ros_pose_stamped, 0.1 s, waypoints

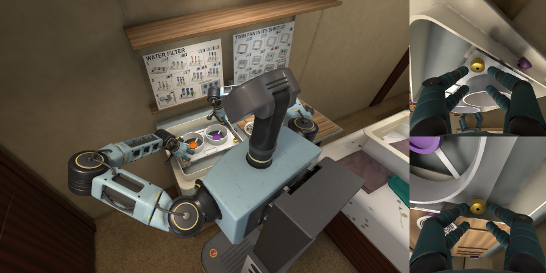R 525 -277 74, 2 -34 -94, 100 6 0, 30, tips 19 -23 131, 19 23 131, -19 23 131, -19 -23 131. L 437 45 86, 16 -41 -90, 93 36 0, 30, tips 19 23 131, 19 -23 131, -19 -23 131, -19 23 131. Base. Camera -133 283 828, 59 -37 -72, -58 -81 -6
right_pose: {position: {x: 0.5246, y: -0.2770, z: 0.0743}, orientation: {x: 0.676, y: 0.717, z: -0.117, w: 0.125}}
right_gripper: {position: 0.0298}
right_thumb: {thumb_x: 0.0187, thumb_y: -0.0229, thumb_z: 0.1309}
right_index: {index_x: 0.0186, index_y: 0.0232, index_z: 0.1314}
right_middle: {middle_x: -0.0186, middle_y: 0.0228, middle_z: 0.1309}
right_ring: {ring_x: -0.0186, ring_y: -0.0226, ring_z: 0.1312}
left_pose: {position: {x: 0.4373, y: 0.0446, z: 0.0856}, orientation: {x: 0.553, y: 0.803, z: -0.126, w: 0.185}}
left_gripper: {position: 0.0300}
left_thumb: {thumb_x: 0.0191, thumb_y: 0.0232, thumb_z: 0.1307}
left_index: {index_x: 0.0186, index_y: -0.0230, index_z: 0.1311}
left_middle: {middle_x: -0.0186, middle_y: -0.0233, middle_z: 0.1306}
left_ring: {ring_x: -0.0186, ring_y: 0.0227, ring_z: 0.1309}
base: {forward: 0.0000, left: 0.0000, turn_left: 0.000}

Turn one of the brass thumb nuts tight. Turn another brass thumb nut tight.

right_pose: {position: {x: 0.5275, y: -0.2772, z: 0.0725}, orientation: {x: 0.622, y: 0.764, z: -0.109, w: 0.133}}
right_gripper: {position: 0.0063}
right_thumb: {thumb_x: 0.0187, thumb_y: -0.0168, thumb_z: 0.1309}
right_index: {index_x: 0.0186, index_y: 0.0155, index_z: 0.1314}
right_middle: {middle_x: -0.0186, middle_y: 0.0164, middle_z: 0.1309}
right_ring: {ring_x: -0.0186, ring_y: -0.0158, ring_z: 0.1312}
left_pose: {position: {x: 0.4405, y: 0.0449, z: 0.0733}, orientation: {x: 0.480, y: 0.854, z: -0.098, w: 0.177}}
left_gripper: {position: 0.0187}
left_thumb: {thumb_x: 0.0187, thumb_y: 0.0176, thumb_z: 0.1307}
left_index: {index_x: 0.0186, index_y: -0.0161, index_z: 0.1312}
left_middle: {middle_x: -0.0186, middle_y: -0.0181, middle_z: 0.1305}
left_ring: {ring_x: -0.0186, ring_y: 0.0167, ring_z: 0.1309}
base: {forward: -0.0001, left: -0.0003, turn_left: 0.000}
